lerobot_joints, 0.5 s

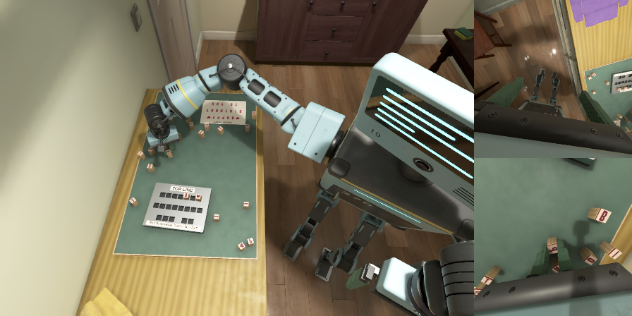R joints 71 110 -76 79 -70 66 -89, 229 -753 44, 1 0 -100, 83 -56 1, 17. L joints 152 6 -80 66 -58 115 -109, 432 10 446, 0 0 -100, 0 -100 0, 110. Torso joints 426. Base. Camera 596 -184 949, -46 -29 -84, -54 84 0
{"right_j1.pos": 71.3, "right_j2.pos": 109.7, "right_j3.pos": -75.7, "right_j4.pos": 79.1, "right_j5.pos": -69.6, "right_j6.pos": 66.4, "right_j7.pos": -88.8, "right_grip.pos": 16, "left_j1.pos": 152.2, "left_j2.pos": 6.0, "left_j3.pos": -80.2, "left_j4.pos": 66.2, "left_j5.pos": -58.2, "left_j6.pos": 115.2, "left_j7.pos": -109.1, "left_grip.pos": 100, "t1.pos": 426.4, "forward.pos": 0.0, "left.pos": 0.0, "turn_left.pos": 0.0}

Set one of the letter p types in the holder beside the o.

{"right_j1.pos": 69.9, "right_j2.pos": 112.3, "right_j3.pos": -69.6, "right_j4.pos": 82.5, "right_j5.pos": -70.3, "right_j6.pos": 70.6, "right_j7.pos": -78.5, "right_grip.pos": 0, "left_j1.pos": 152.2, "left_j2.pos": 6.0, "left_j3.pos": -80.2, "left_j4.pos": 66.2, "left_j5.pos": -58.2, "left_j6.pos": 115.2, "left_j7.pos": -109.1, "left_grip.pos": 100, "t1.pos": 426.4, "forward.pos": -0.1, "left.pos": 0.0, "turn_left.pos": 0.0}
